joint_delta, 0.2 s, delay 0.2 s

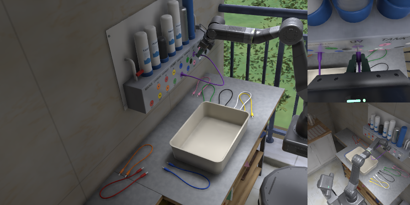R joints -10 29 55 -6 66 11, 708 24 1182, 51 -1 -86, -1 -100 1, 13. Torso joints 403. Base. Camera -15 1428 1992, 51 -64 -58, -83 -54 -13

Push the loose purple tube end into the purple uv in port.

R503516478505502496488 B500500500
